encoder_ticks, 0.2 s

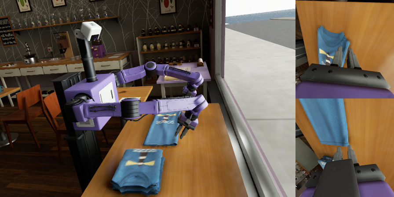R joints 94 9 70 43 -8 -134 -8, 553 -113 863, -50 0 -87, 87 0 -50, 20. L joints 103 28 50 49 -5 -130 -31, 553 319 862, -50 0 -87, 87 0 -50, 20. Torso joints 665. Base. Camera 643 -1049 1444, -23 91 -35, 97 20 -11
3120,2151,2849,2539,1962,523,1960,20,3219,2369,2620,2606,1987,574,1693,20,665,0,0,2048

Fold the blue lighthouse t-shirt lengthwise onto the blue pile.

3143,2182,2868,2600,1901,574,1956,20,3260,2407,2631,2675,1922,642,1679,20,666,0,0,2048
